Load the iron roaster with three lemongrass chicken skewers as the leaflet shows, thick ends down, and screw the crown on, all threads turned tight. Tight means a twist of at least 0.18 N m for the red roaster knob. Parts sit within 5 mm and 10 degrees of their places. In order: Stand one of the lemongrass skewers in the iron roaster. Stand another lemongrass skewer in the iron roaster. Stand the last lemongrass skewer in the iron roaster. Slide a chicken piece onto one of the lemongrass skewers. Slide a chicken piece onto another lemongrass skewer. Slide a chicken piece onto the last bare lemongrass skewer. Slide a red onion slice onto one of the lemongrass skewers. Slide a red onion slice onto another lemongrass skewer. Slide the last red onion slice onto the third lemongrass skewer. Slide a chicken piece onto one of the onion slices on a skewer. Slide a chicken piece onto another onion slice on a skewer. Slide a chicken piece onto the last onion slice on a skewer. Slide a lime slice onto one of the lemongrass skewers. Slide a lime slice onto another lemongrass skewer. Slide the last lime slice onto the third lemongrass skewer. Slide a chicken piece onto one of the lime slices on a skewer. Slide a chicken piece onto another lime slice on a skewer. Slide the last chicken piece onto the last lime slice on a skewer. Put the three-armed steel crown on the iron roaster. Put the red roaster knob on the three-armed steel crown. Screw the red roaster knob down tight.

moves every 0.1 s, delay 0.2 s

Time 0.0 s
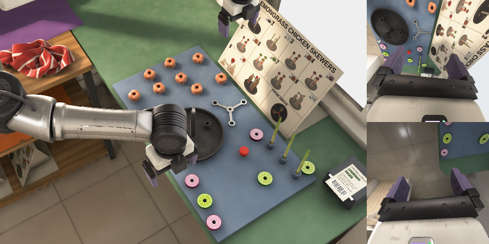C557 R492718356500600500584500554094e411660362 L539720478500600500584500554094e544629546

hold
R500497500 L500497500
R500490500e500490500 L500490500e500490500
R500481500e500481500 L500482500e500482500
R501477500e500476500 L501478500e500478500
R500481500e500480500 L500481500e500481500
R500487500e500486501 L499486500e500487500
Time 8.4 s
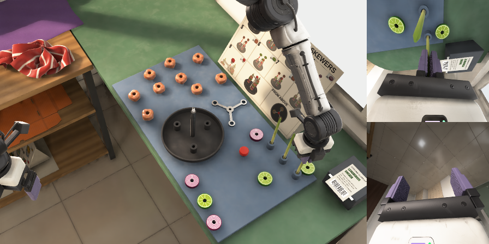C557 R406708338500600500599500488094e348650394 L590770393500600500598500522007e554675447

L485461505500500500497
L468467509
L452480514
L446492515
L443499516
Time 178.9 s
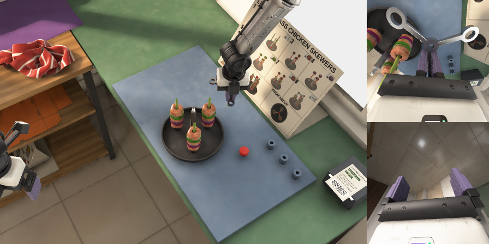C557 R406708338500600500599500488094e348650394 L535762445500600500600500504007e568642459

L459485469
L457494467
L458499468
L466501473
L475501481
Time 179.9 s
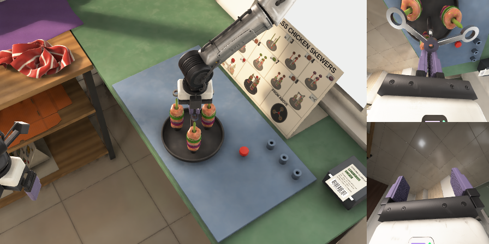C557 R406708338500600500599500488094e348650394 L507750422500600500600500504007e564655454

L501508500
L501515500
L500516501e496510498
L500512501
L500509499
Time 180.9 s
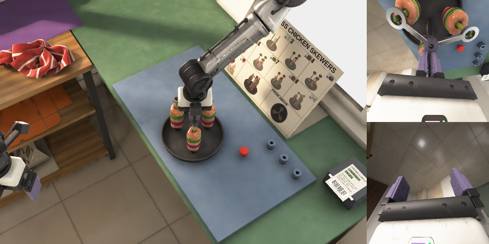C557 R406708338500600500599500488094e348650394 L507759422500600500600500504007e562662454

hold
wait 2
L500504500
L500508500
L500509500
L500508500
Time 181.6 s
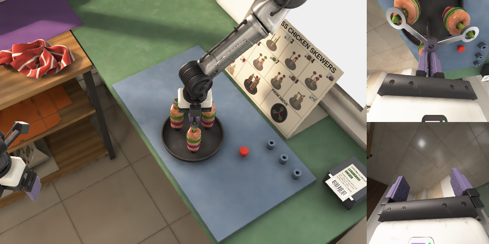C557 R406708338500600500599500488094e348650394 L507761422500600500600500504007e562662454

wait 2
L500500500
hold
L500501500500499500518
hold
L500501500500500500500
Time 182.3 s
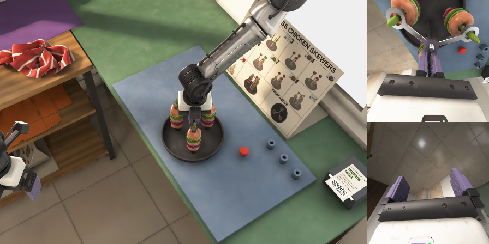C557 R406708338500600500599500488094e348650394 L507763422500600500600500504007e561665454

hold
hold
hold
hold
hold
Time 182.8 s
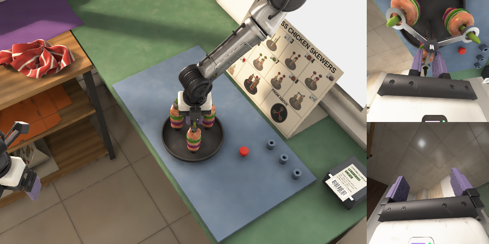C557 R406708338500600500599500488094e348650394 L507764422500600500600500505025e561665454

L501484500500500500521
L504469499
L517462495
L529469492
L537493490
L539519490
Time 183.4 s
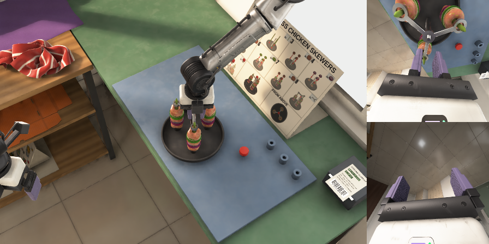C557 R406708338500600500599500488094e348650394 L509754422500600500600500505025e564656454

L537536491
L537540491
L536541490
L536540491
L535540491
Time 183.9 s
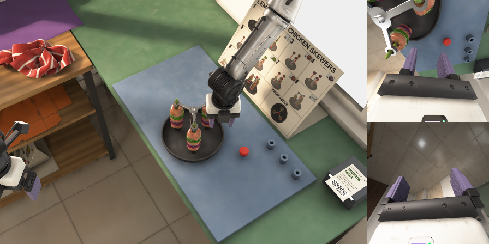C557 R406708338500600500599500488094e348650394 L531764417500600500600500505046e564655454

L534538491
L527531493
L519521495
L510511497
hold
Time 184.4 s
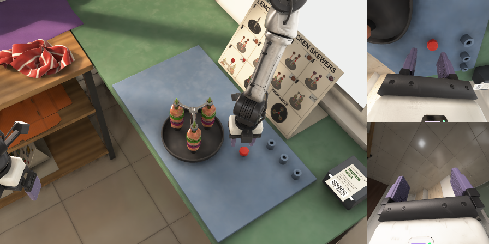C557 R406708338500600500599500488094e348650394 L546782413500600500600500505046e560666453

L501500500
hold
hold
hold
L500511500
L500522501500499500500
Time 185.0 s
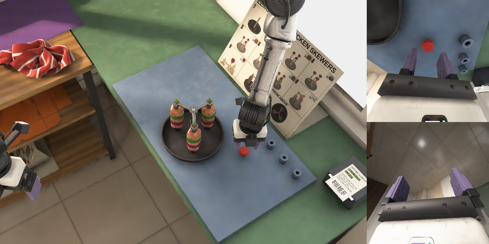C557 R406708338500600500599500488094e348650394 L549785412500600500600500505046e559668453

L498527501
L500523500e487519495
L501517499e490513495
L501511499
L500506501
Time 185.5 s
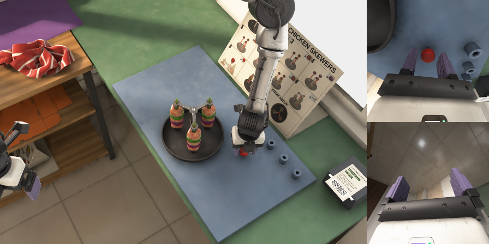C557 R406708338500600500599500488094e348650394 L549796412500600500600500505046e553677451

L500502501
hold
hold
L500500500500500500479
L500500500
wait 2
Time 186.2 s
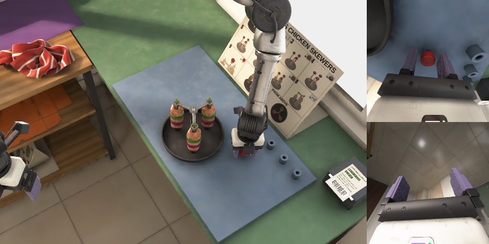C557 R406708338500600500599500488094e348650394 L549797412500600500600500505046e552679451

hold
hold
hold
L500500500500500500492
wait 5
L498486501500499500500
L494471503500497500500
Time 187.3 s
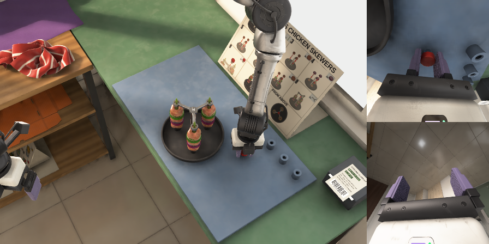C557 R406708338500600500599500488094e348650394 L549797412500600500600500505030e552679451

L486460507500493500500
L475459511500489501500
L467459514500486501500
L466460515500485500500
L466461515500485500500
